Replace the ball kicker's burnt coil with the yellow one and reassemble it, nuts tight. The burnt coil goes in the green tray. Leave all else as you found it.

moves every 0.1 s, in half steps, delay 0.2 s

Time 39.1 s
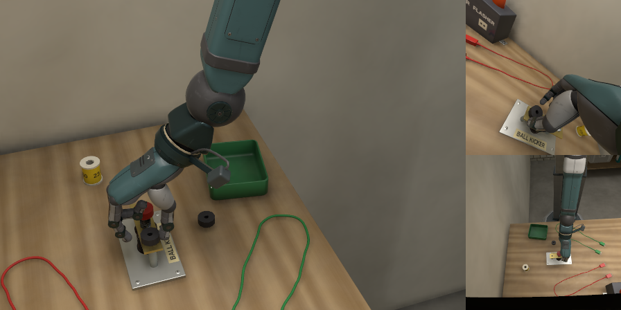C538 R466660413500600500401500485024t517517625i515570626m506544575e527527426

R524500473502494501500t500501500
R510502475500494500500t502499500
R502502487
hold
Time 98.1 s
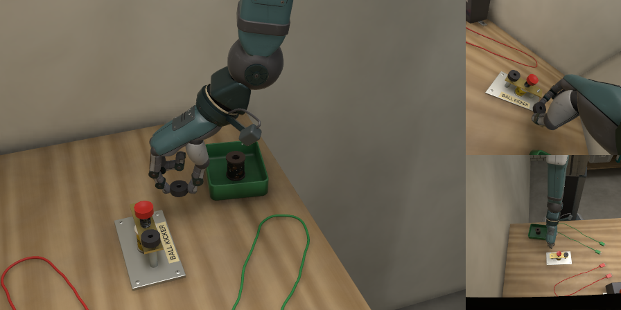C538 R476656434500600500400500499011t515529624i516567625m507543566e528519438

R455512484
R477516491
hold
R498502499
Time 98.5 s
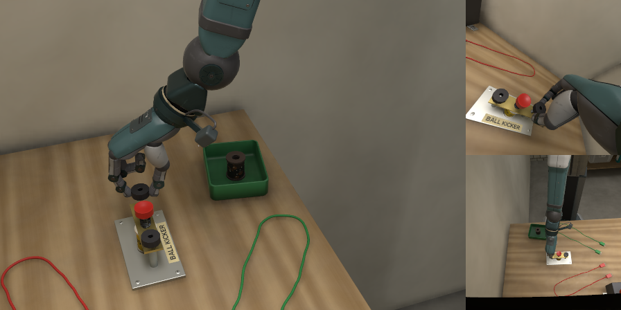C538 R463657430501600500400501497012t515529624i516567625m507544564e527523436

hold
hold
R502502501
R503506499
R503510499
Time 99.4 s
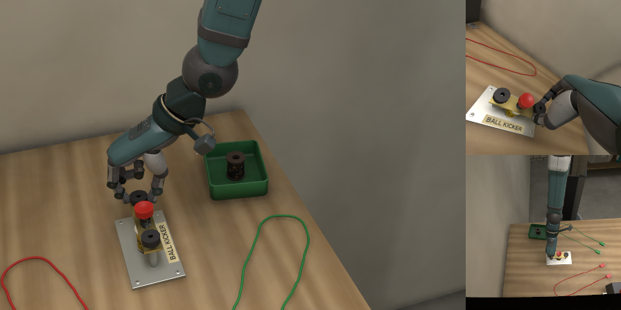C538 R463659430500600500400500497012t515529624i516567625m507544564e526525436

hold
hold
Rt500503500i500497500
Rt501500500i500499500
Rt500498500i500502500
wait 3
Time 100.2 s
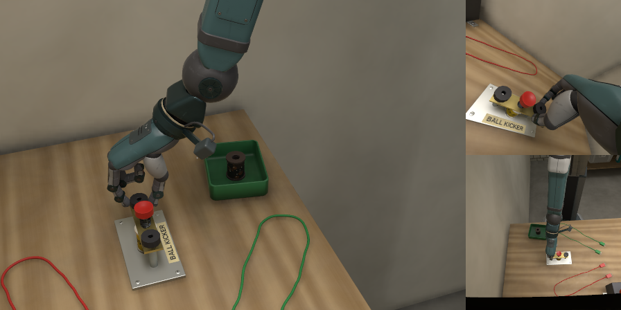C538 R463661430500600500400500497014t515528624i515569625m507544564e526527436

R499500509t500497500i500499500m500499503
R496498527500504500500m500500506
R486496531500506500500i500500501m500499507
R469498520m500500506
R467500487500498500500m500500502
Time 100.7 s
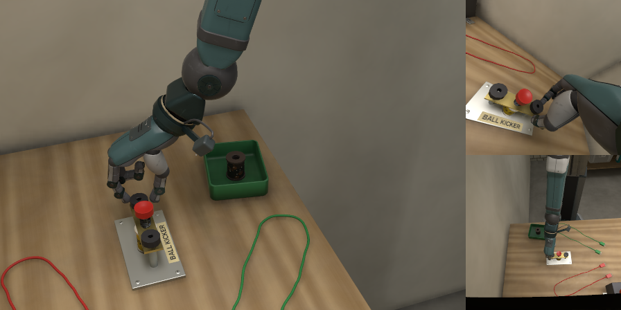C538 R463661433500600500400500499016t515525624i515569625m507544568e526527437

R484500445500490500500m500500502
R518500435500488500500m500500502
R556500458499492502500t513506501
R559500506499502502500t513511500
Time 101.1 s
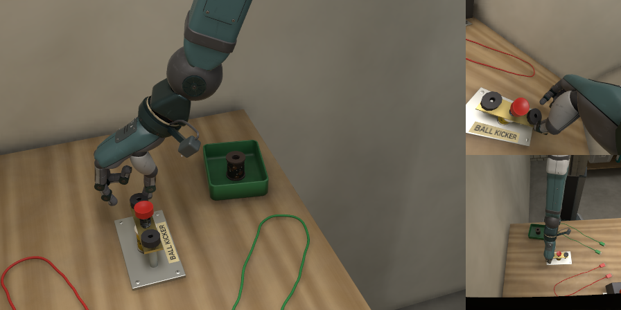C538 R459661429501600500400501496026t503515624i515570626m507543572e526529436

R535500558500510500500t504504500
R488500567500512500500t499501500
R449502545t497499500i499490498
R440500495500500500500i499491498
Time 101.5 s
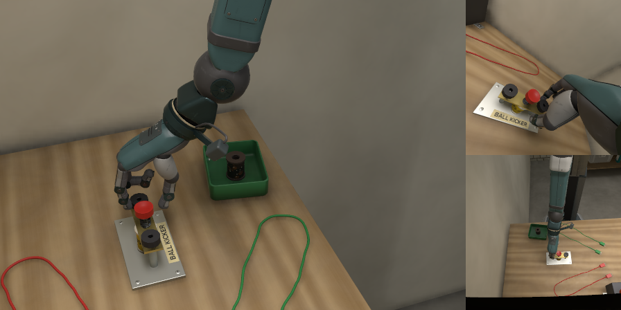C538 R466660431499600500400499497021t518525625i516580627m507543574e526525435

R465498445500490500500i499498499
R512500433500488500500i500501500
R553500459t511508500
R559502509500502500500t509511499
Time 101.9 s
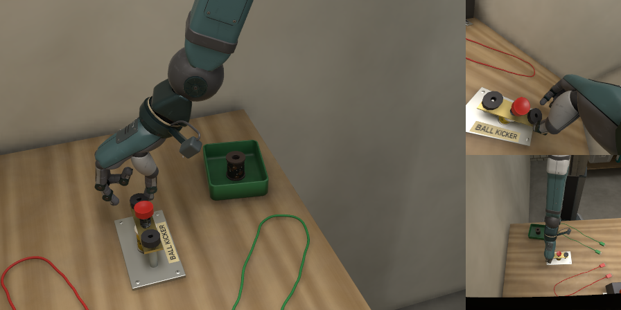C538 R459661428501600500400501495027t505514624i515568625m507543574e526529436

R534500560500512500500t503503499
R488498567500512500500t499500500
R449502545t499499500i499490499
R440500495500500500500i499492499
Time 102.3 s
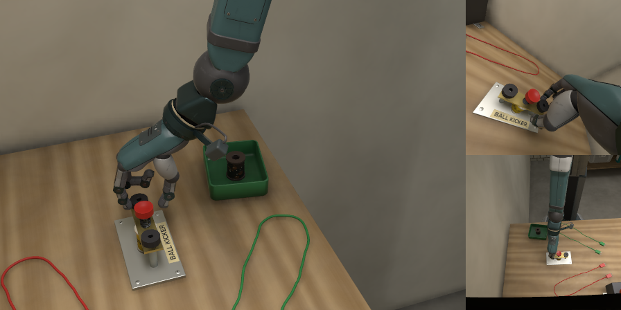C538 R466660431500600500400500498021t517525624i517579626m507543574e526525435

R467500443500490500500i499498500
R512500433500488500500i499500500
R553500459
R559500509499502502500t509511500
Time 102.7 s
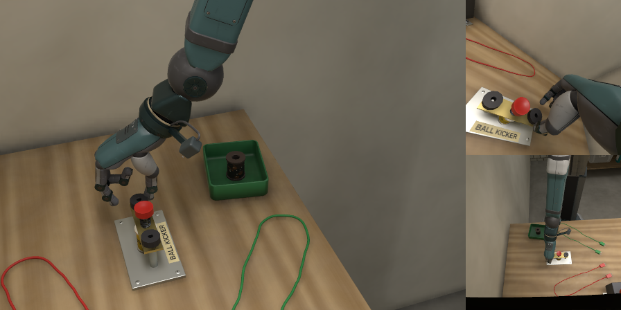C538 R459661428501600500400501495027t505514624i515569625m507543574e526529436

R535500558500510500500t502503500
R488500567500512500500
R448504547t499499500i499490499
R441500498500500500500t499499500i500491499
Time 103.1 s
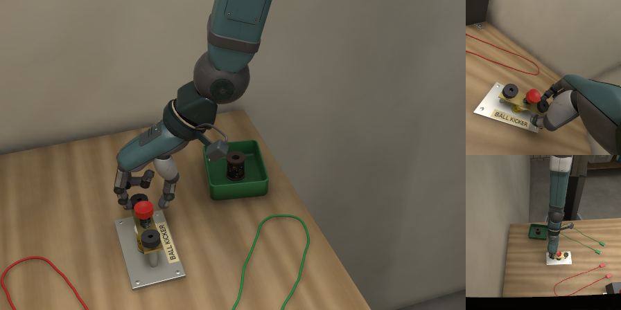C538 R466661432500600500400500498019t516525624i515576626m507543574e526526437

R465498445500490500500t499499500i500498500
R512500433500488500500
R553500459t511508500i500501500
R559500506499502502500t509511500i500501500
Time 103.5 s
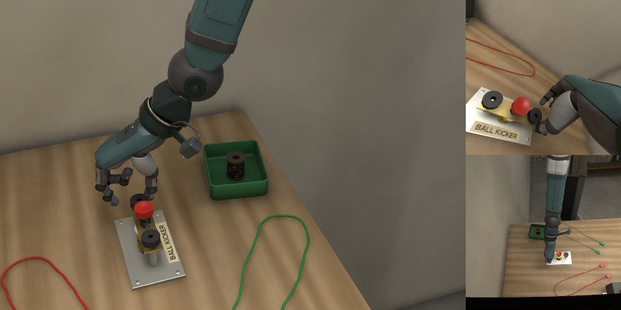C538 R460661427501600500400501494026t509516625i515569626m507543574e526529434

R535500558500510500500t502503500
R488500567500512500500
R448502547t499499500i499490499
R442500496500500500500t499499500i500491499
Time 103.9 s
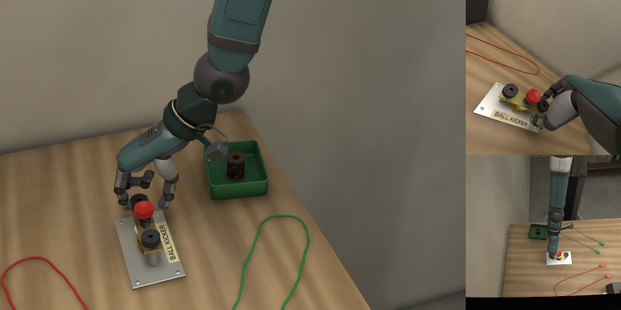C538 R466661431500600500400500497021t516525624i516580627m507543574e526525435

R467498443500490500500i500498500
R512500433500488500500
R553500459t511507500
R558500508499502502500t510511500i500501500
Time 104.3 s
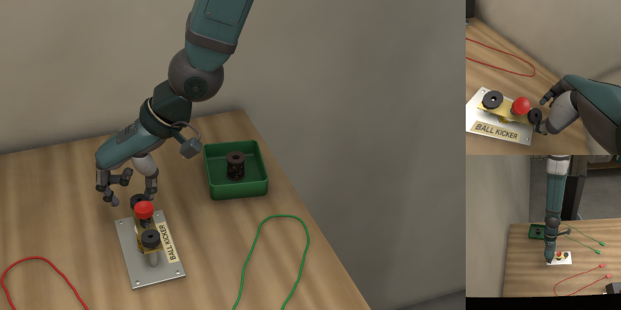C538 R459661428501600500400501495027t505514624i515568626m507543574e526529436

R535500558500512500500t503503500
R488500567500512500500t500501500
R448504547t498499500i499491499
R440500495500500500500i499491499
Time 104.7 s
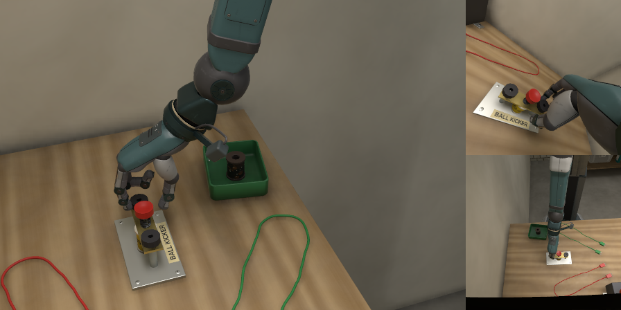C538 R466661431499600500400499498021t517525625i516580627m507543574e526526435

R467498443500490500500i499498499
R512498433500488500500
R553500459t512508500i500501500
R559500509499502502500t510511499
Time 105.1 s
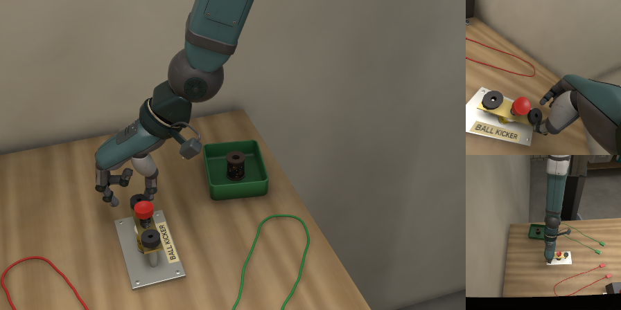C538 R459661428501600500400501495027t504514624i515568625m507543574e526529436

R535500558500510500500t502503499
R488500567500512500500
R448504547i499490499
R442500496500500500500t499499501i500491499
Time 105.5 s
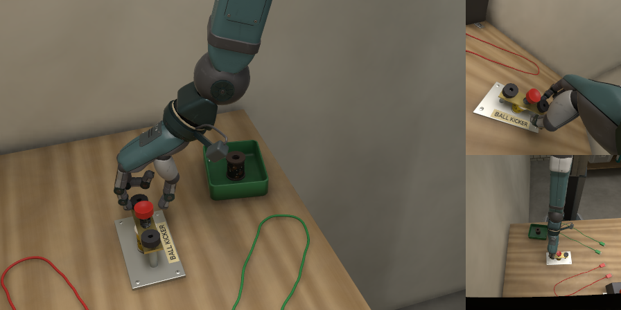C538 R466661432500600500400500498020t516525624i515576626m507543574e526526437

R465498442500490500500i500498500
R511500432500488500500
R553500459t512508500i500501500
R559500509500502500500t510512499i500501500
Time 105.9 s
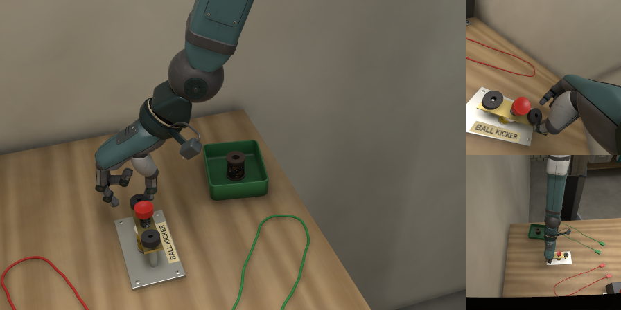C538 R459661428501600500400501495027t504514624i515568626m507543574e526529436

R535500558500510500500t503503500
R488500567500512500500t499500500
R449504545i499491498
R440500495500500500500i499491499
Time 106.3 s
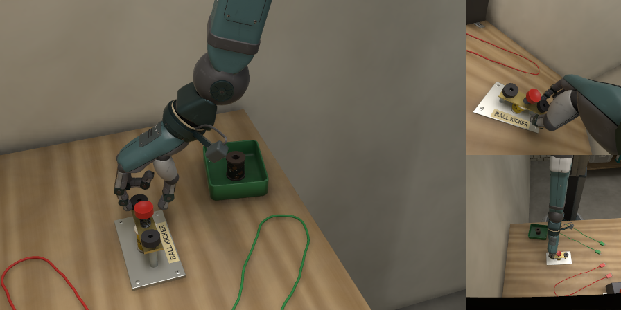C538 R466661432500600500400500498020t517525625i515576626m507543574e526526437

R467498443500490500500i500498500
R512498433500488500500
R553500459t512508500i500501500
R559500509499502502500t510511499
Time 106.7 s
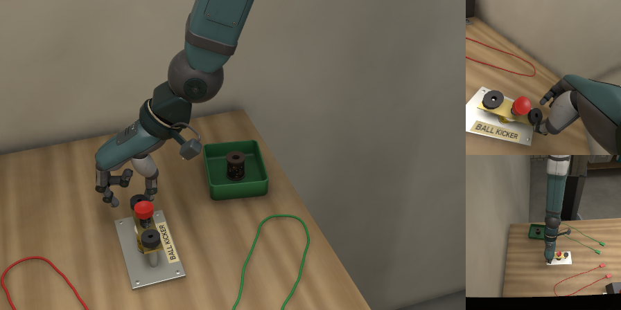C538 R459661428501600500400501495027t504514624i515569625m507543574e526530436

R534500560500512500500t503503500
R508500569500514500500t499500500
R505502549i499490499
R506500519i500489498
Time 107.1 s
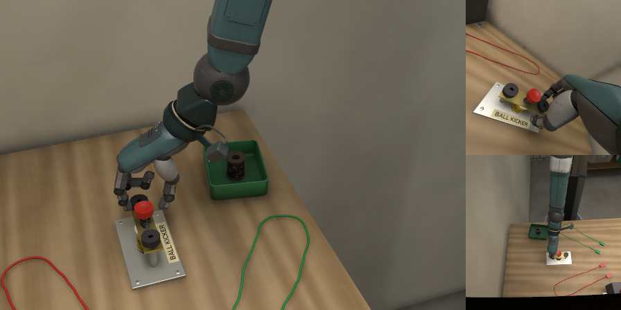C538 R466661431500600500400500498021t517525624i516580626m507543574e526526435

Ri500496499
Ri499500500
R476500500
R441500498
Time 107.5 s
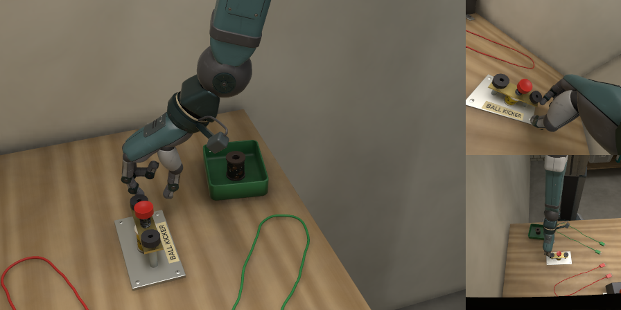C538 R468661435500600500400500500016t515524624i515568625m507543574e526526439

R440500485500498500500
R478500468500494500500
R502498458500492500500
R496498449500490500500t506503500
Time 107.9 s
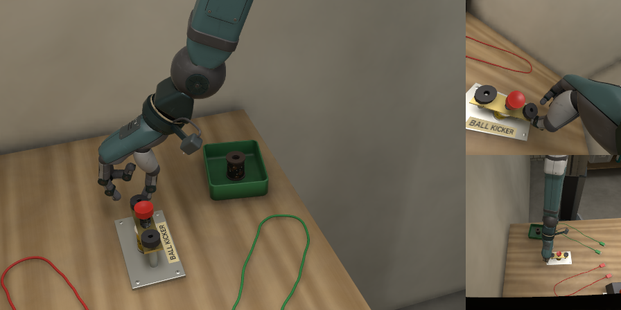C538 R459661432500600500400500498020t509521624i515570625m507543574e526529437

R508498457t510506500
R546500479499496502500t511512500
R560502508499500502500t506509499
R527500531500506500500t500502500
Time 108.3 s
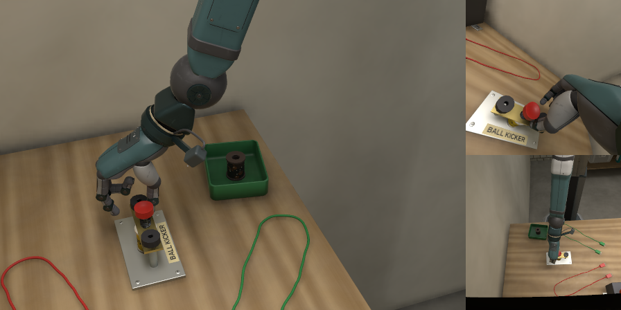C538 R461661425500600500400500493020t515521625i515570625m507543574e526529433

R499498543500508500500t498499500
R504502554500510500500t497498500i499497499
R493500549500510500500i499492499
R453500526i501490499
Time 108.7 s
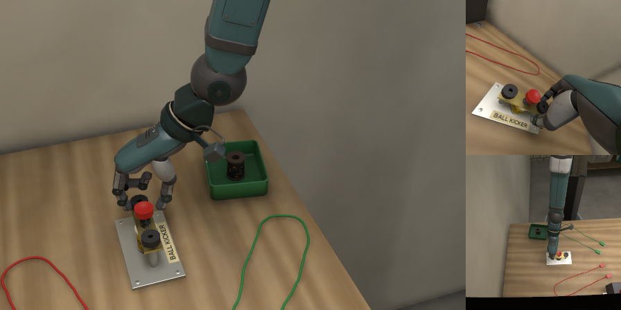C538 R466661430499600500400499496020t517525624i515577626m507543574e526526435

R440500495501500498500
R474502470501494498500i500499500
R501500457500492500500i500501500
R498498450499492502500i500502500
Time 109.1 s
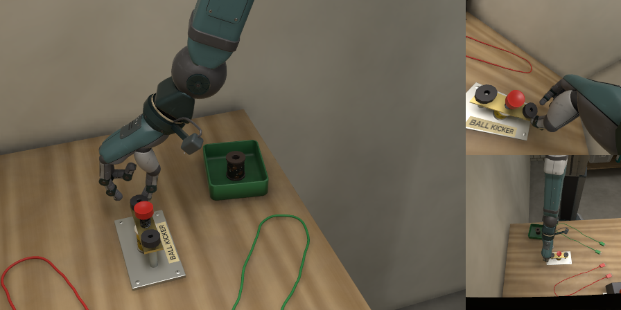C538 R459662432501600500400501498019t510521624i515568625m507543574e526529437

R509498455499492502500t510506500
R546500476t510511500
R559502506500500500500t505508499
R528500534500506500500t500502500
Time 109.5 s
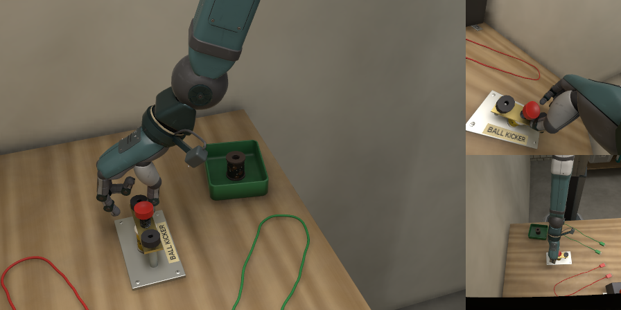C538 R461661425500600500400500493020t515521624i515569625m507543574e526529433

R500498546500510500500t498499500
R502502553500510500500
R491502548500508500500i498492499
R453500526i499490499
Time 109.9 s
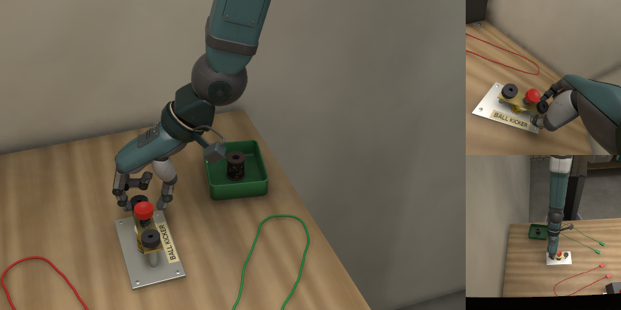C538 R466661431499600500400499498021t516525624i516577626m507543574e526526437

R440498495500500500500
R474500470501496498500i500499500
R501500457500492500500i500501500
R495500451500492500500
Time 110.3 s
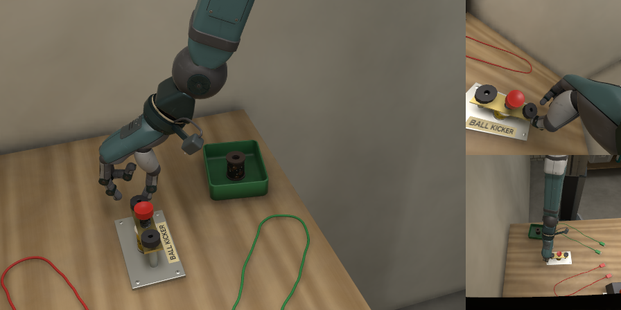C538 R459662433500600500400500499019t512522624i515568625m507543574e526529438

R509500455500492500500t509507500
R548500477t510512500
R559500506499500502500
R526498533499506502500t500502500
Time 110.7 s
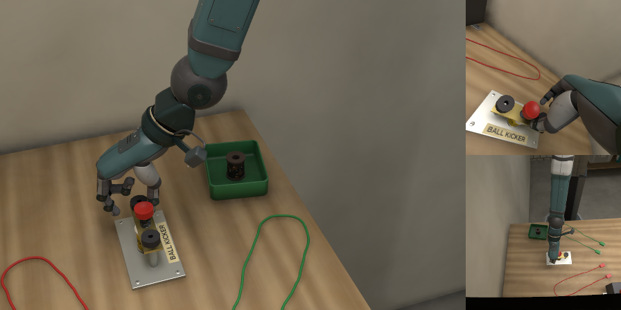C538 R461661425500600500400500493020t515521625i515569625m507543574e526529433

R500498546500510500500t498499500
R504502554501510498500
R491502552499510497500
R454502531498506499500i499490499
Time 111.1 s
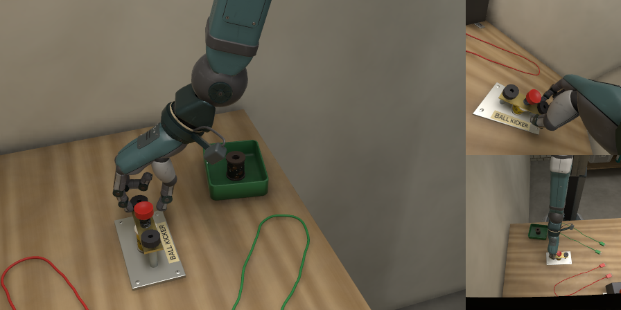C538 R466661431499600501400500497021t516525625i516578626m507543574e526526436

R441498498500500500500i500494499
R476500469500494500500i500499500
R499500456502492501500
R497498452499490502500
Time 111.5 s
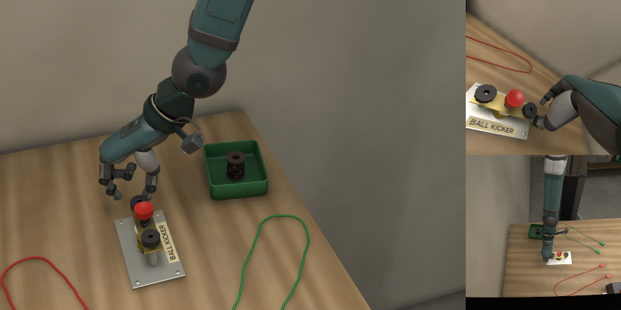C538 R459662433501600500400501499019t513522625i515569625m507543574e526529438

R512500455500492500500t514503501
R552500470t521506501
R557498498499502502500t521511500
R526500533499506502500t504503500
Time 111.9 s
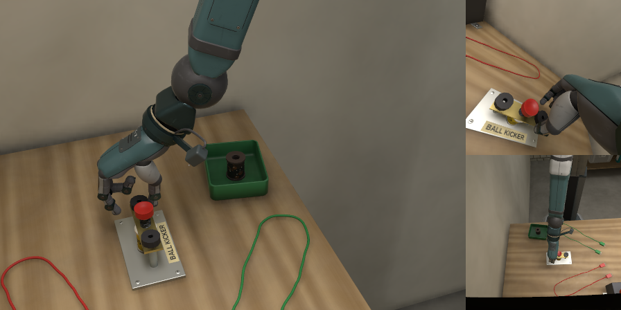C538 R463662424500600501400500492020t514522625i515569625m507543574e526528433

R498498552500510500500t497500500
R502500557499510497500
R491502555499510497500i498496499
R453502533i499491499
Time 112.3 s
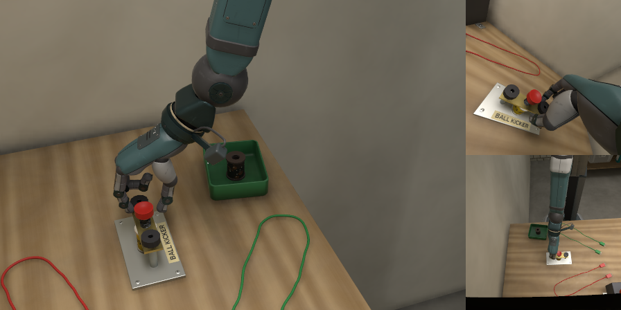C538 R466661429499600500400499496020t518525624i517576626m507543574e526526434

R442498499500500500500t499499500i500494499
R476500469500494500500i500499500
R501500452502492501500
R496498449499490502500t506502500
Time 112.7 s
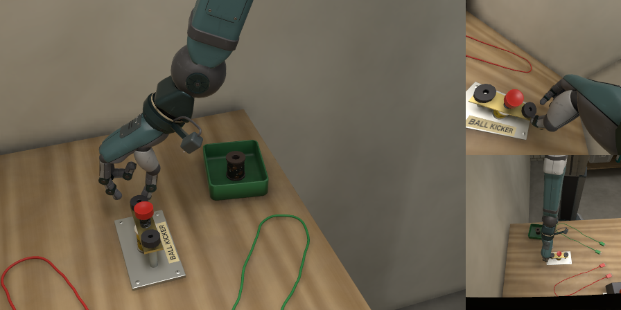C538 R459662434501600500400501499018t513523624i515569625m507543574e526529438

R499496456t512504501
R518492474t517510501
R527482504t513514499
R519466532500506500500t503505499
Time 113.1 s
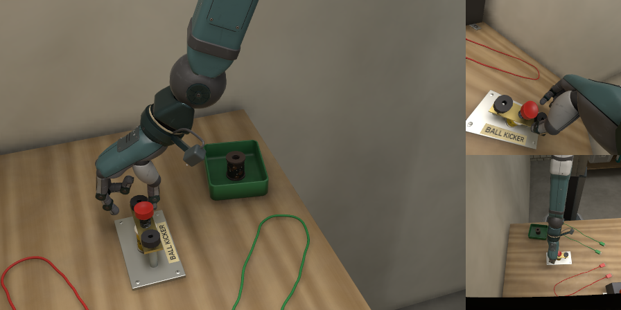C538 R460661425500600500400500494023t513518625i515569625m507543574e526529433

R504454547500508500500t499500500
R498454545500508500500t496498500
R497466532500506500500
R500484517t498498500
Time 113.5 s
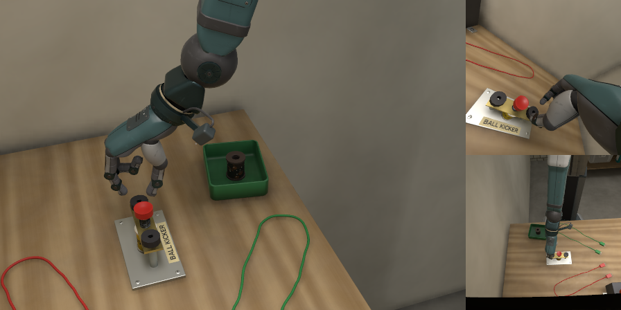C538 R463654431500600500400500497015t518526624i515569625m507543574e527522436

Rt499499500
R502500501
hold
R509494504t500488500i500512500
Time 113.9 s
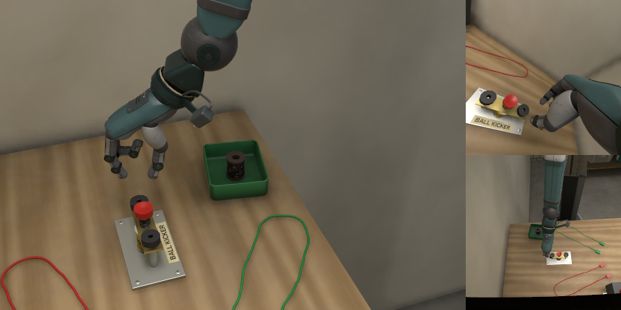C538 R463651434500600500400500500017t516524624i515569625m507543574e528518438

R526486511500502500500t500476500i500524500
R546476517500504500500t500466499i500533498
R560468522500504500500t500473499i500526498
R565464525500506500500
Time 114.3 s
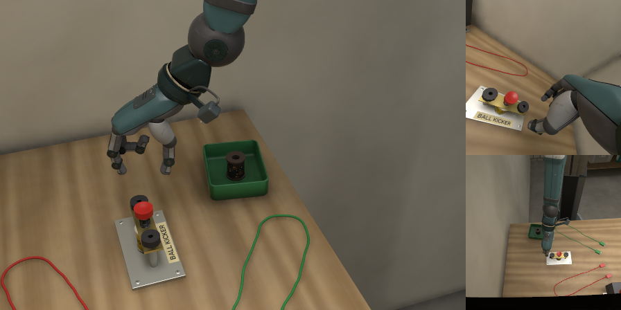C538 R466649436500600500400500501040t516509625i515586626m507543574e528516439

R567464527501506498500
R567466527499506497500
R565466525500506500500
R557470523500506500500
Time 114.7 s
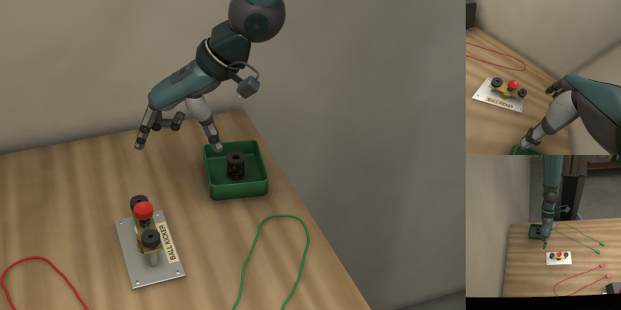C538 R480641441500600500400500504072t516488623i515606624m507543574e532505442

R546476517
R529484510499504497500
R513492506
hold
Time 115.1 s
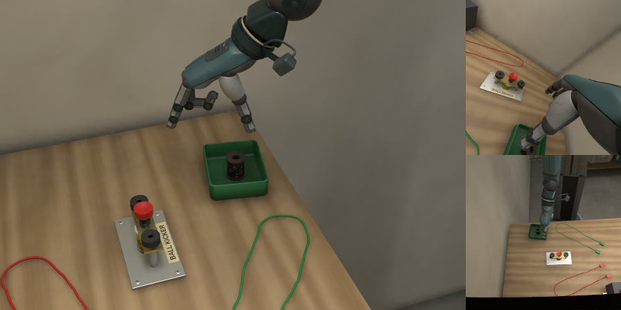C538 R492635445500600500400500508072t515488623i515606624m507543574e537496445

hold
hold
hold
hold
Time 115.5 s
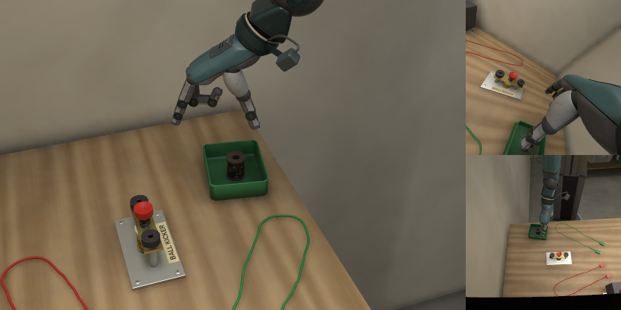C538 R492635445500600500400500509072t515488623i515606624m507543574e537496445

hold
hold
hold
hold
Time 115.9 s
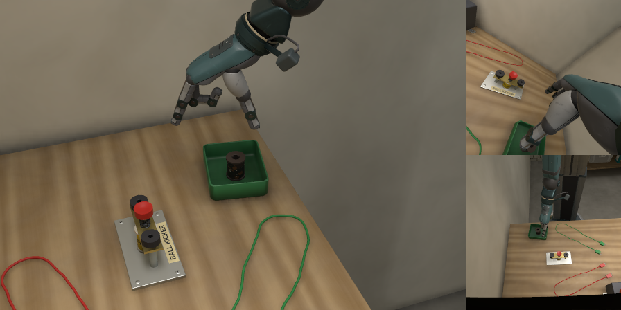C538 R492635445500600500400500509072t515488623i515606624m507543574e537496445

hold
hold
hold
hold
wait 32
done
